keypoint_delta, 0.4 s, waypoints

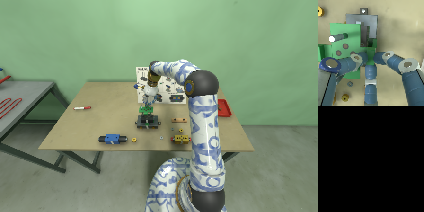R -74 554 522, -23 97 -10, 45 19 87, 8, tips 0 -13 147, 11 6 147, -9 5 145. Base. Head 0 48. Camera 731, 0 74 67, 100 0 0

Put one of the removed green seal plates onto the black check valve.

R500546500503502506496498492t501515492i486483489m507495496 B500500500
